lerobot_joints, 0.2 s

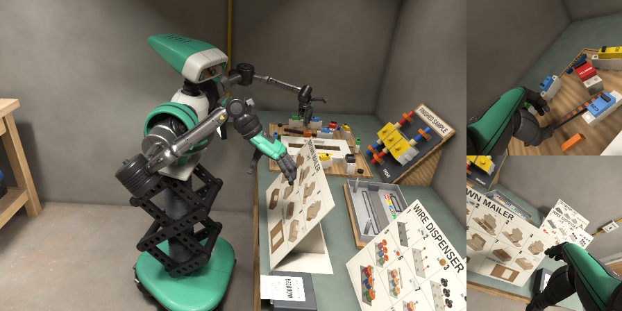R joints 36 88 10 112 88 -92 21, 430 -407 310, 0 0 -100, 100 0 0, 96, tips 15 -12 123, 21 106 124, 4 106 125, -13 107 122, -28 104 102. L joints 115 72 -114 90 59 -89 103, 511 524 82, 1 0 -100, -12 -99 0, 25, tips 15 -27 124, 23 -67 125, 7 -67 125, -10 -40 66, -22 -39 60. Torso joints 233. Base. Camera 506 -1229 826, -19 85 -49, 97 23 3
{"right_j1.pos": 36.3, "right_j2.pos": 87.6, "right_j3.pos": 9.5, "right_j4.pos": 111.7, "right_j5.pos": 88.1, "right_j6.pos": -91.7, "right_j7.pos": 21.3, "right_grip.pos": 100, "right_thumb_x.pos": 14.9, "right_thumb_y.pos": -12.0, "right_thumb_z.pos": 123.1, "right_index_x.pos": 21.1, "right_index_y.pos": 105.6, "right_index_z.pos": 124.2, "right_middle_x.pos": 3.9, "right_middle_y.pos": 106.3, "right_middle_z.pos": 125.3, "right_ring_x.pos": -12.5, "right_ring_y.pos": 106.7, "right_ring_z.pos": 121.6, "right_little_x.pos": -28.1, "right_little_y.pos": 104.4, "right_little_z.pos": 102.2, "left_j1.pos": 114.8, "left_j2.pos": 71.9, "left_j3.pos": -114.4, "left_j4.pos": 90.5, "left_j5.pos": 58.9, "left_j6.pos": -89.2, "left_j7.pos": 103.4, "left_grip.pos": 26, "left_thumb_x.pos": 15.1, "left_thumb_y.pos": -26.9, "left_thumb_z.pos": 124.3, "left_index_x.pos": 23.3, "left_index_y.pos": -66.9, "left_index_z.pos": 124.9, "left_middle_x.pos": 6.5, "left_middle_y.pos": -66.8, "left_middle_z.pos": 125.2, "left_ring_x.pos": -9.9, "left_ring_y.pos": -40.2, "left_ring_z.pos": 66.4, "left_little_x.pos": -21.7, "left_little_y.pos": -39.1, "left_little_z.pos": 60.0, "t1.pos": 232.7, "forward.pos": 0.0, "left.pos": 0.0, "turn_left.pos": 0.0}

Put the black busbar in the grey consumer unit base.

{"right_j1.pos": 36.3, "right_j2.pos": 86.8, "right_j3.pos": 10.1, "right_j4.pos": 111.8, "right_j5.pos": 87.6, "right_j6.pos": -92.5, "right_j7.pos": 21.2, "right_grip.pos": 100, "right_thumb_x.pos": 14.9, "right_thumb_y.pos": -12.0, "right_thumb_z.pos": 123.1, "right_index_x.pos": 21.1, "right_index_y.pos": 105.6, "right_index_z.pos": 124.3, "right_middle_x.pos": 3.9, "right_middle_y.pos": 106.3, "right_middle_z.pos": 125.3, "right_ring_x.pos": -12.6, "right_ring_y.pos": 106.7, "right_ring_z.pos": 121.6, "right_little_x.pos": -28.1, "right_little_y.pos": 104.3, "right_little_z.pos": 102.2, "left_j1.pos": 111.2, "left_j2.pos": 70.6, "left_j3.pos": -114.9, "left_j4.pos": 89.1, "left_j5.pos": 58.2, "left_j6.pos": -86.0, "left_j7.pos": 105.7, "left_grip.pos": 26, "left_thumb_x.pos": 15.2, "left_thumb_y.pos": -25.9, "left_thumb_z.pos": 124.4, "left_index_x.pos": 23.8, "left_index_y.pos": -66.8, "left_index_z.pos": 124.7, "left_middle_x.pos": 6.8, "left_middle_y.pos": -66.5, "left_middle_z.pos": 125.4, "left_ring_x.pos": -10.8, "left_ring_y.pos": -40.3, "left_ring_z.pos": 66.0, "left_little_x.pos": -21.5, "left_little_y.pos": -39.1, "left_little_z.pos": 60.1, "t1.pos": 232.6, "forward.pos": -0.1, "left.pos": 0.1, "turn_left.pos": 0.0}
